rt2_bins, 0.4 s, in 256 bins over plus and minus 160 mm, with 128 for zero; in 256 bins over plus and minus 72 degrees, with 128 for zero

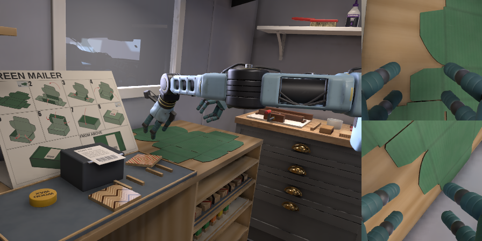R 741 -188 966, 53 52 -67, 26 65 71, 46, tips 19 -31 131, 19 31 131, -19 31 131, -19 -31 131. L 727 176 955, 50 -26 -82, 1 -95 31, 46, tips 19 31 131, 19 -31 131, -19 -31 131, -19 31 131. Base. Camera 74 956 1226, 56 -80 -22, -81 -59 8

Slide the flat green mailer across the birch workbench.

0 127 126 118 128 128 128 149 128 128 128 128 128 128 128 128 128 128 128 128 128 132 119 128 128 128 149 128 128 128 128 128 128 128 128 128 128 128 128 128 128 128
